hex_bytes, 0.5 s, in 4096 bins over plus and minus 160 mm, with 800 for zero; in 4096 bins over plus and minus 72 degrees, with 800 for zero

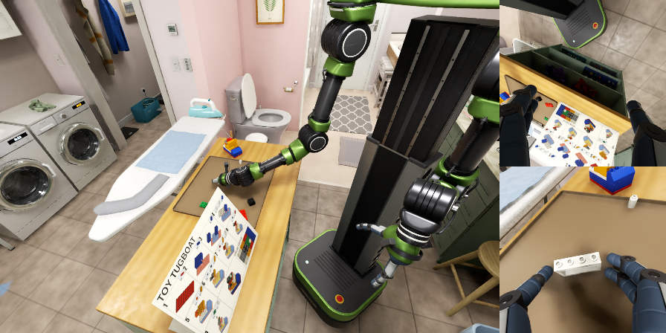R -188 848 892, -25 69 68, 96 11 24, 77, tips 0 -53 145, 12 43 147, -12 40 147. L 299 614 325, -25 92 31, -6 31 -95, 126, tips 0 75 145, 12 -74 147, -12 -74 147. Base. Camera 880, -4 65 76, 100 6 0

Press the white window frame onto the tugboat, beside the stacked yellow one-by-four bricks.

8027FD7ED8008008005A18008368018008008008008407ED800800800800800800000800800800800800800800800800800800800
